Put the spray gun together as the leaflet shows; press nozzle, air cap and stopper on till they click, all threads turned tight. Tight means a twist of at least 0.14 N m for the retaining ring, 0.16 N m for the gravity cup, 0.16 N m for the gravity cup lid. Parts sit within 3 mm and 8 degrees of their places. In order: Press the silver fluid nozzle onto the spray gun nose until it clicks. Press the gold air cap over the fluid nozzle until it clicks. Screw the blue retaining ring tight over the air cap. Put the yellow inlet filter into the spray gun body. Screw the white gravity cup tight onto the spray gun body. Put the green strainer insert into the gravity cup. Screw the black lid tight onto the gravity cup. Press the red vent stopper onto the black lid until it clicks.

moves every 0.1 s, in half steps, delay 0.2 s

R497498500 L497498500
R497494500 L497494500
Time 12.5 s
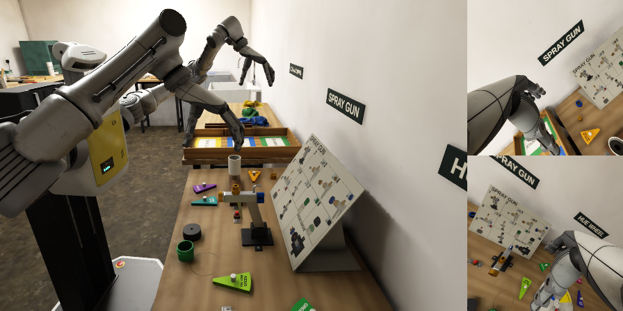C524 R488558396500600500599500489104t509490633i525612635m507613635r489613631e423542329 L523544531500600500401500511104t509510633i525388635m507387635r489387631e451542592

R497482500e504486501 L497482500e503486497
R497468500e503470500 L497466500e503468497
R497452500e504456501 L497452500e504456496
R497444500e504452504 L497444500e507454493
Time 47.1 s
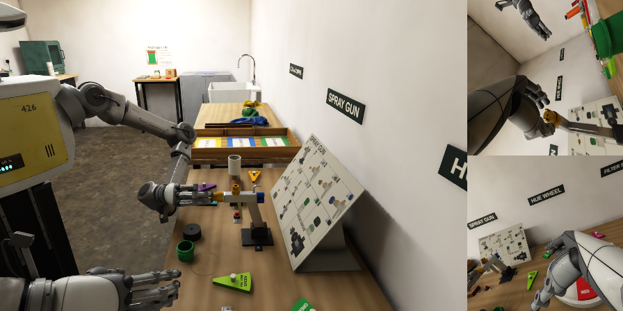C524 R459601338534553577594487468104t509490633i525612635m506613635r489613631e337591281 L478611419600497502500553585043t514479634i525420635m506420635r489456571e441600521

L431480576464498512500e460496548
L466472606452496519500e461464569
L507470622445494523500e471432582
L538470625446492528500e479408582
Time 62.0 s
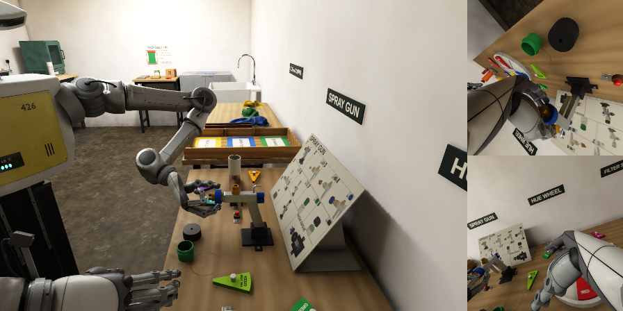C524 R459601338534553577594487468104t509490633i525612635m507613635r489613631e337590281 L486610419600501505496456590048t513481634i525417635m507417636r489457571e464563511

L497500500418504493500t501495500
L497500500451502495500t501495500i500505500m500506500
Lt500501500i500505500m500505500
Lt500493499i500503500m500504499r500500499
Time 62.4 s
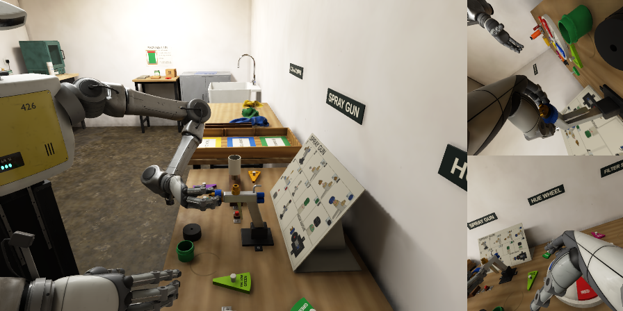C524 R459601338534553577594487468104t509490633i525612635m506613635r489613631e337590281 L486611419600501503497521598040t514477634i525421636m507422636r489457571e459574515

Lt501485496i500506498m500507497r500500497
L499498501503500500500t502477494i499509497m499510496
L499498501523500500500t502478494r500500497
L497498500548500501500t502478495i499510498m500511497r500500497e513464499
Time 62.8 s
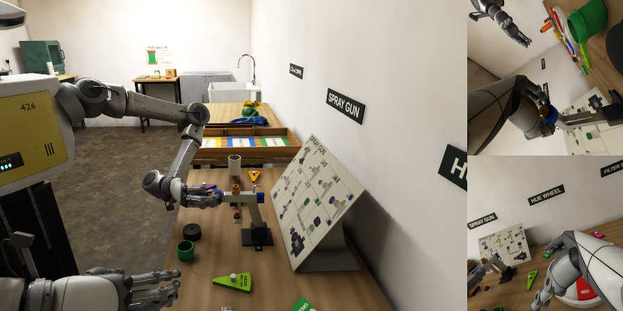C524 R459601338534553577594487468104t509490633i525612635m507613635r489613631e337590281 L486611419600500503497525597037t514476634i526424635m507423635r489457569e459575515

L497498500575500502500t501479495r500500497
L497498500596498504500t501479495r500500497e530438479
L497498500605500504500t501479495r500499497
L497498500606500505500t501479495r500499497e540444441
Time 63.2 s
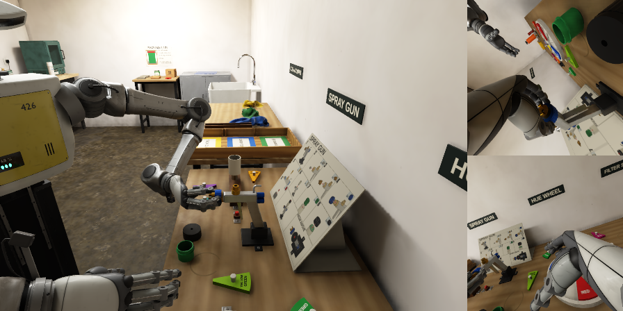C524 R459601338534553577594487468104t509490633i525612635m506613635r489613631e337590281 L486611420600500503497486599036t514475634i526424635m507423636r489457566e463565513

L497498500606500505500t501479495m499511496r500499497
L497500500607500504500t502478494e545452400
L497498500607498504500t502478494r500499498
L497498500607498504500t502478495
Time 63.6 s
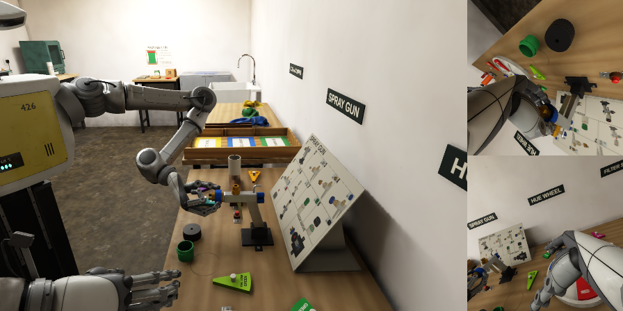C524 R459601338534553577594487468104t509490633i525612635m506613635r489613631e337590281 L486611419600500503498421562036t514476634i526424635m507424635r489456562e471555499

L497498500607498504500t502478495r500498499
L496500499606498503500t501478495e519462356
Re504502501 L496500499605498504500t502478494e508432330
L496500499605496504500t501482496i499507499m500507498e488410308
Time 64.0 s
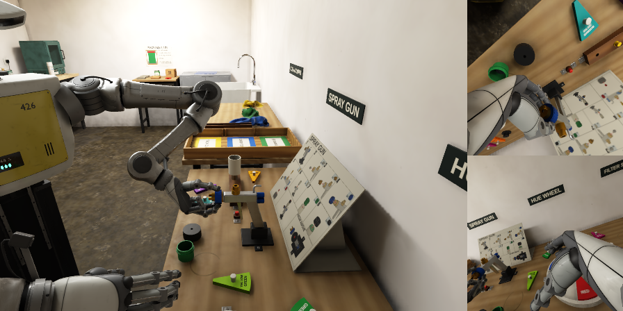C524 R459601338534553577594487468104t509490633i525612635m506613635r489613631e337590281 L486611419600500502500401489036t514476634i526424635m506424635r489454560e477547473

L496498499592496502500t500493499i499502500m500502500e471416319
L499496499572496502500t500499500i500499500m500499500e458438345
L499496499541496502500t500501500m500499500
Li500500499e485488462
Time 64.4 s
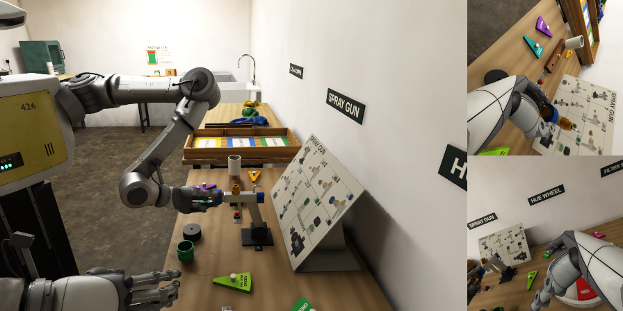C524 R459601338534553577594487468104t509490633i525612635m506613635r489613631e337590281 L486611419600500502502435424037t514477634i526423636m506424636r489453560e472531438

L499500501t500502500i500500499m500500499
Lt500503500i500498500m500498500
Lt499505499i500495500m500494499r500501503
L499498501500500500500t499503500r500501505
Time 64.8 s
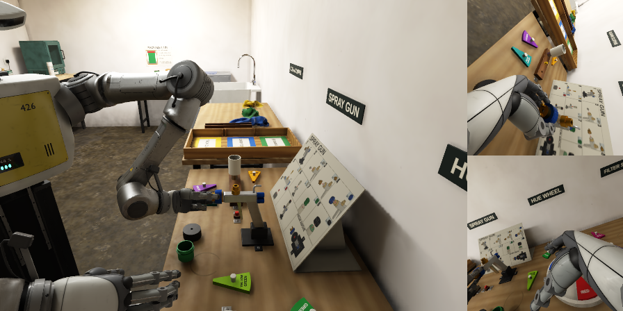C524 R459601338534553577594487468104t509490633i525612635m507613635r489613631e337590281 L486611419600500503503440420040t514478634i526422635m506422635r489453560e470529433

Lm501497500r500501506
L500500503489500500500r500501506
L500500503465500498500r500501505
L500500503436500498500t500499500r500502504
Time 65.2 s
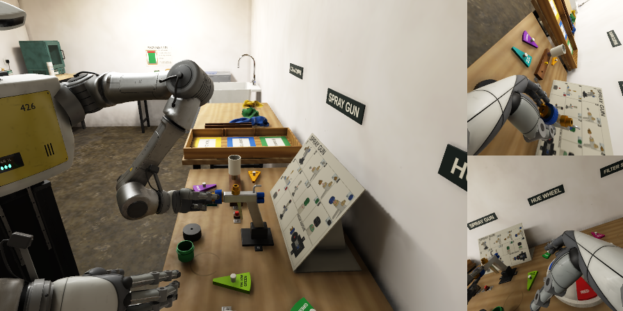C524 R459601338534553577594487468104t509490633i525612635m507613635r489613631e337590281 L486611419600500503503439420049t513482634i526417635m507417635r489455566e471529434

L499498504412500496500
L499498504398500496500
L499498504393502496500r500500501
L500500503393502496500e515546659
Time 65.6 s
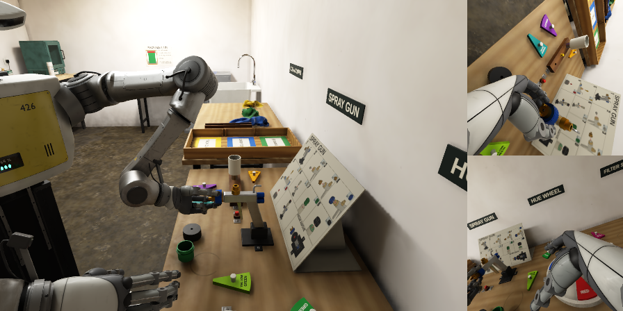C524 R459601338534553577594487468104t509490633i525612635m506613635r489613631e337590281 L486611419600500504502409459048t513481634i526417635m507417635r489457571e475527453

L499500501393502496500e502584674
L499500504393502496500e487594670
L500498506393502493500
L499498504393504493500
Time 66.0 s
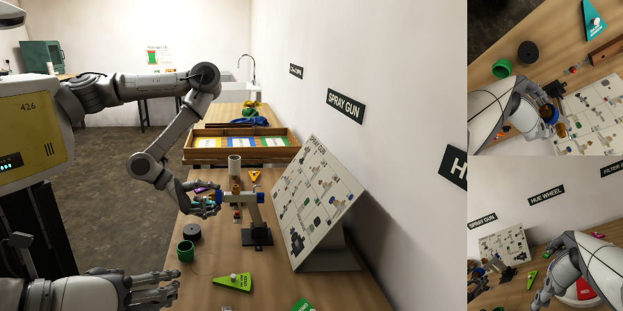C524 R459601338534553577594487468104t509490633i525612635m507613635r489613631e337590281 L486611419600501505499406534048t513481634i526417635m507417635r489457571e476541485

L499498501393504493500e465564593
L499500501393504493500e470562566
L499502501393502493500
L497502503401502493500t501496500i499502501m500503500e479572521
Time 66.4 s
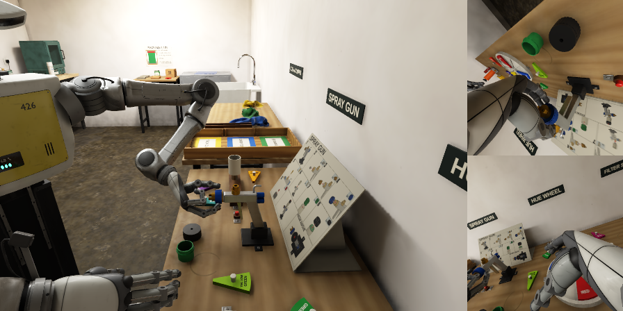C524 R459601338534553577594487468104t509490633i525612635m507613635r489613631e337590281 L487610419600501505496456590048t513481634i526417635m507417635r489457571e469555505

L497500503418502493500t501495500i499504501m500505500
L497500500442502495500t501495500i500505500m500505500
L497500500470502498500t501495500i500506500m500505500
Lt501496500i500506500m500501500
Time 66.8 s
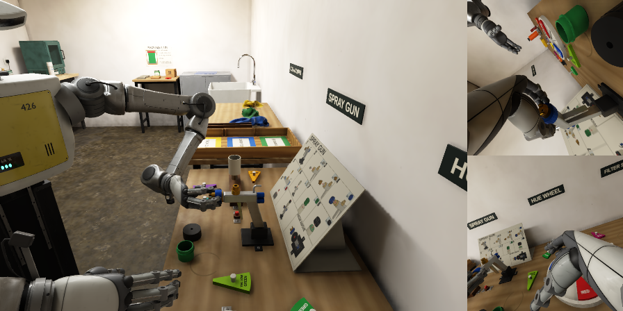C524 R459601338534553577594487468104t509490633i525612635m506613635r489613631e337590281 L487611420600501504496519598041t514478634i525420636m507420635r489457571e465567508

L497498500499500499500t500494499i499503500m500503499r500500499
Lt501486496i499507498m499507497r500500497
Lt501484496m499508497
L497498500511500500500t501485496m500506498r500500497
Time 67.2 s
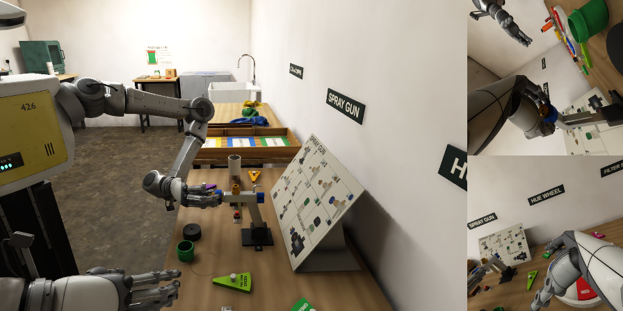C524 R459601338534553577594487468104t509490633i525612635m507613635r489613631e337590281 L486611419600500503497527596038t514476634i526423636m507422635r489457571e465568508

L497498500537500500500t501484497i499508499m500508499r500500497e509470497
L497498500564500502500t501485497r500500497
L497498500586500502500t501484496i499509498m500508498r500500497e519434487
L497498500600500503500t501481495i499510497m500509497r500499497
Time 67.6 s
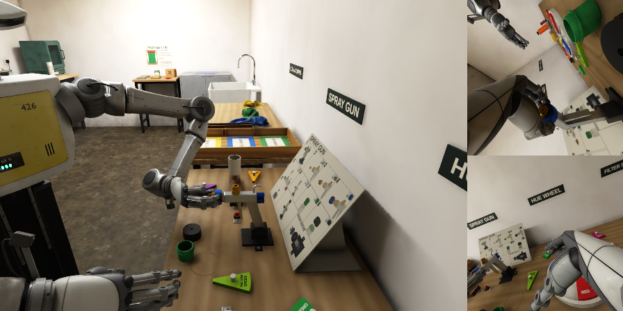C524 R459601338534553577594487468104t509490633i525612635m507613635r489613631e337590281 L487611420600500503497510599036t514475634i526423636m507423635r489457567e466563508

L497498500605500504500t501479495m500510497r500499497e527432456
L497498500606498505500t501477494i499510498r500499497
L497498500607498504500t501477494e535436407
L497498500609498506500t501477494r500499498
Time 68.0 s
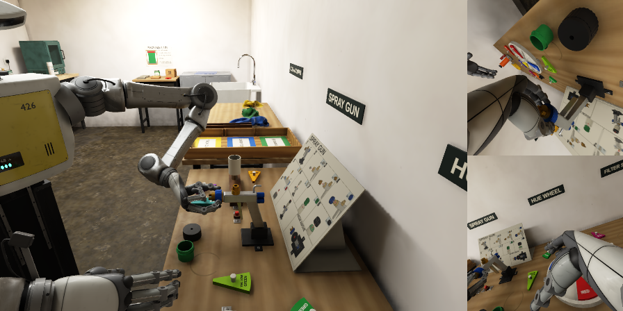C524 R459601338534553577594487468104t509490633i525612635m507613635r489613631e337590281 L487611419600499503497443582036t514475634i526424635m507424635r489456563e471550500

L497498500607498504500t501477494
L497498500606498505500t501477494r500499499e517452369
L497498500607498504500t501478495r500499499
L497498500607496504500t501478494
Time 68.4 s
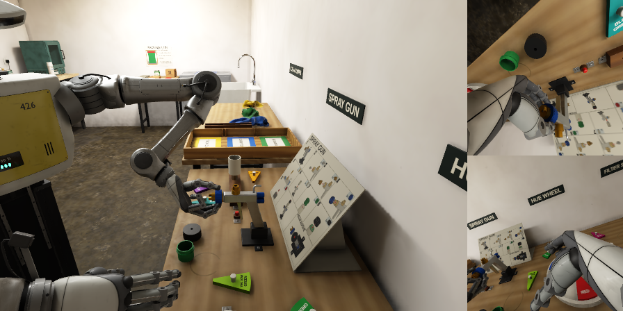C524 R459601338534553577594487468104t509490633i525612635m506613635r489613631e337590281 L487611419600499502499402519036t514476634i526424635m507424635r489455561e477538476

L497500500606496503500t501477494e489484357
L497500500598498503500t501487498i499505499m500505499e476474353
L497498500583498502500t500499500i500501500m500501500e466468360
L497498500558496502500t500501500i500499500m500499500e469480396
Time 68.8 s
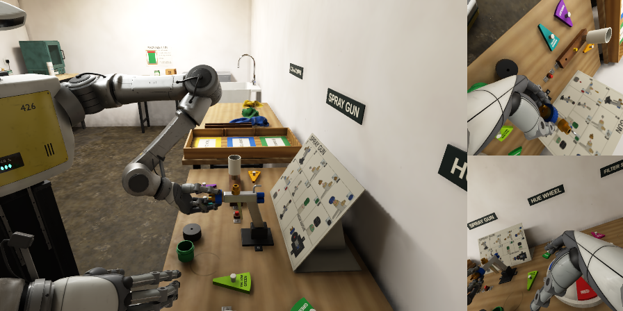C524 R459601338534553577594487468104t509490633i525612635m507613635r489613631e337590281 L487611419600500502501416446036t514476634i526425635m507424635r489454560e475532448

L499498499528496500500i500499500
Li500499500m500499500
Lt500501500i500499500
Lt499504500i500496500m500496500
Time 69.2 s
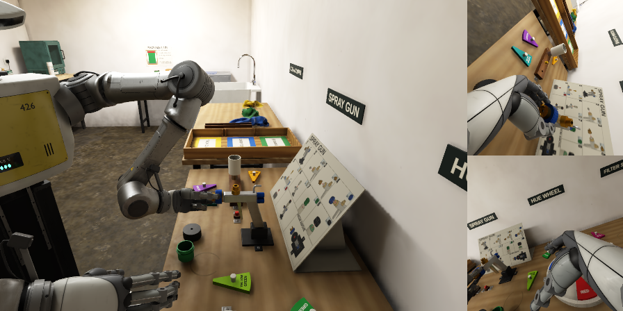C524 R459601338534553577594487468104t509490633i525612635m507613635r489613631e337590281 L487611419600500503503440420039t514478634i526422636m507422636r489454560e471530434

Lt499505500i500495500m500494500r500502505
Lt500503500
L499500501496500499500m500498500r500501506
L499500504476500498500r500501506
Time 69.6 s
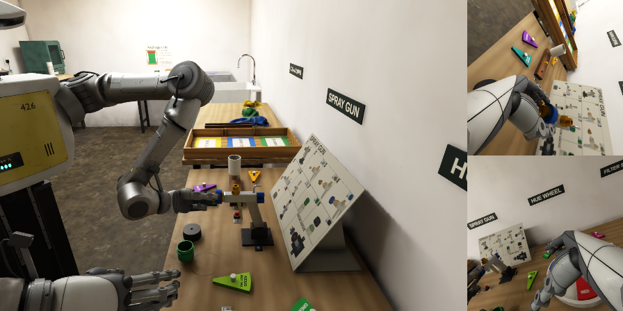C524 R459601338534553577594487468104t509490633i525612635m507613635r489613631e337590281 L487611419600500503503440420048t513481634i526418636m507417636r489455562e471530434

L499498504451500498500r500501506
L499498504422500498500
L500498503404502496500m500501500
L500500503395502496500
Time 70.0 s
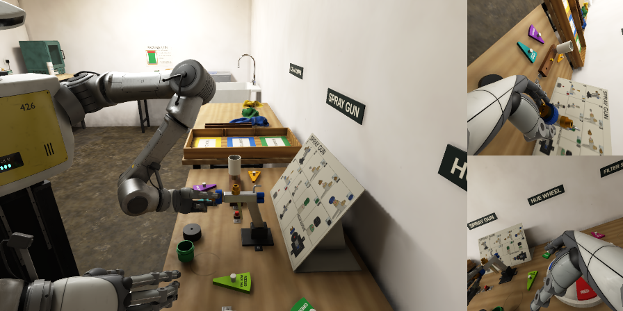C524 R459601338534553577594487468104t509490633i525612635m507613635r489613631e337590281 L486611419600500504502423437049t513482634i526417636m507416636r489457570e474528444

L499500504394502497500
L499500504394502497500e505560660
L497500503393502496500e494594677
L500498506391502494500
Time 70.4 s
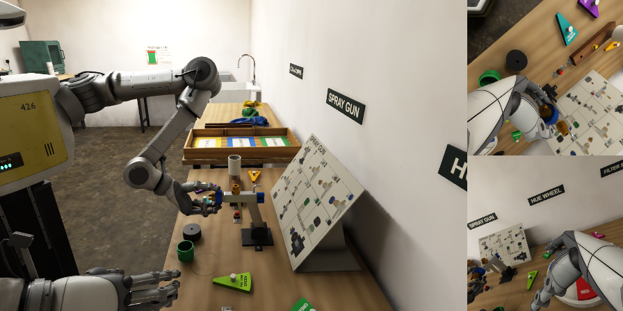C524 R459601338534553577594487468104t509490633i525612635m507613635r489613631e337590281 L487611419600500504500400505049t513482634i526417636m507417636r489457571e477533472

L500496506393504493500
L500498503393504493500
L497500503393504493500e467564577
L497502503393502493500
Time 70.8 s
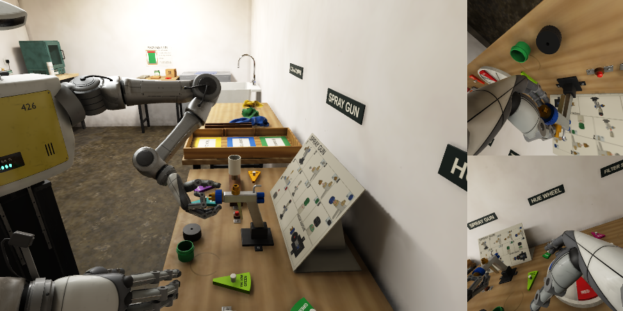C524 R459601338534553577594487468104t509490633i525612635m506613635r489613631e337590281 L487611419600501505497432573049t513482634i526417636m507417636r489457571e471550500

L499502501395502493500t500498500i499502500m500502500e476574529
L499502501408502495500t501495500i499506500m500506500
L497500500428504495500t501495500
L497500500456502495500t501495500i500506500m500506500
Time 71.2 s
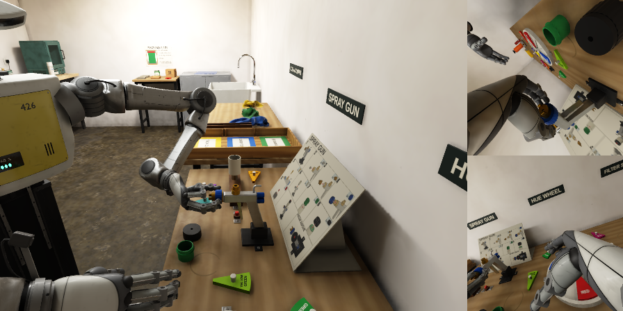C524 R459601338534553577594487468104t509490633i525612635m507613635r489613631e337590281 L487611420600501504496501600047t513481634i526418636m507418636r489457571e466564508

Lt501495500i500502500m500501500
Lt500498499i500503499m500503499
Lt501490498i499506499m500506498r500500498
L499498501503500500500t501482495i499510497m500511496r500500497e504494493
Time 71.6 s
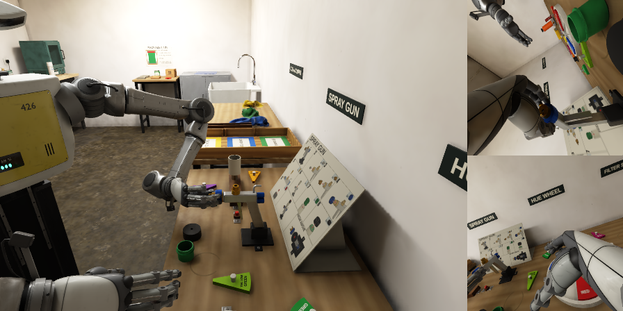C524 R459601338534553577594487468104t509490633i525612635m506613635r489613631e337590281 L487611420600500503497527596038t514477634i526422636m507422636r489457571e465569508

L497498500523500500500t502479495i499512497m500512496r500500497e509476497
L497498500549500502500t502479495i499512497r500500497
L497498500576500504500t501479495r500500497e513444496
L497498503595500503500t502479495r500500497
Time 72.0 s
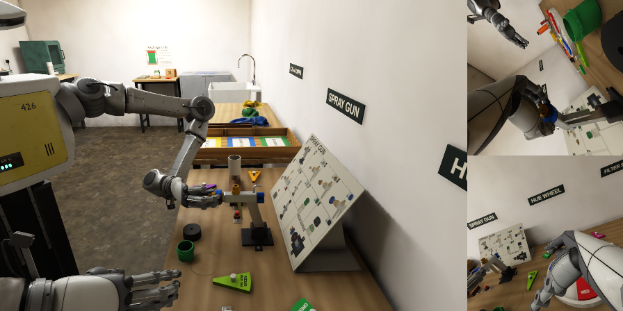C524 R459601338534553577594487468104t509490633i525612635m507613635r489613631e337590281 L487611419600499503497510599035t514476634i526424635m507424635r489457568e466564508

L497498500605500504500t502479495r500500497e524432465
L497498500606498505500t502479495r500499497
L496498501607498504500t502479495r500499497e535436421
L497500500607500504500t502479495
